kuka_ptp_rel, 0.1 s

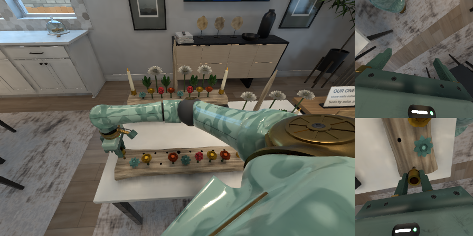R joints 66 19 -73 77 98 -110 39, 510 -102 87, 0 0 -100, -76 65 0, 30. L joints 137 90 -118 122 144 -128 79, 326 424 309, 0 0 -100, 0 100 0, 110. Torso joints 398. Base. Head -43 44. Camera 106 -56 606, 52 -49 -70, -68 -73 0

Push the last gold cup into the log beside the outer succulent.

R: PTP_REL {A1 -0.65, A2 -0.34, A3 -0.05, A4 -0.86, A5 -1.08, A6 0.98, A7 -0.90}
R: GRIP(25.8)
